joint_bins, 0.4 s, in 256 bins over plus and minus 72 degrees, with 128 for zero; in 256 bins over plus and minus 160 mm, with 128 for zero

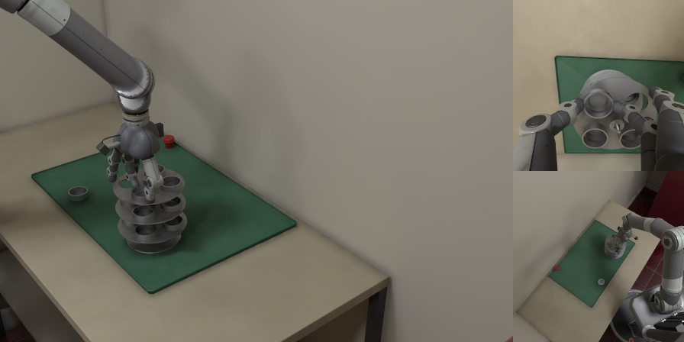R joints 15 31 15 106 -22 53 -130, 586 -26 192, -1 2 -100, -50 87 3, 48, tips 0 -37 176, 30 94 177, 0 34 178, -30 94 176. Torso joints 842. Base. Camera 653 -1401 999, 13 86 -49, 99 -15 0

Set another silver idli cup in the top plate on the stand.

128 124 129 128 128 132 127 93 128 118 129 128 128 128 128 141 130 128 128 128 128 128 128 128
